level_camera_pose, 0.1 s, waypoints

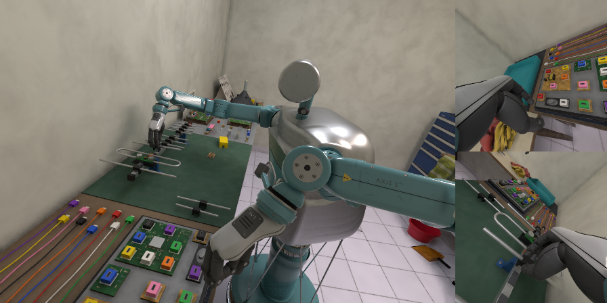R -251 463 940, 1 100 0, -19 0 -98, 12, tips 14 33 124, 24 60 125, 6 61 125. L 47 360 266, 0 100 0, 83 0 56, 21, tips 15 -22 124, 15 -72 125, 7 -43 74. Base. Camera 1376, 6 44 90, 99 -14 0
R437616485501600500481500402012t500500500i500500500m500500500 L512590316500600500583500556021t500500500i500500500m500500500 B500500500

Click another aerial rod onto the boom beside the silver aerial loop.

R437617485500600500480500402001t503522492i498489496m499490496 Lm500500499
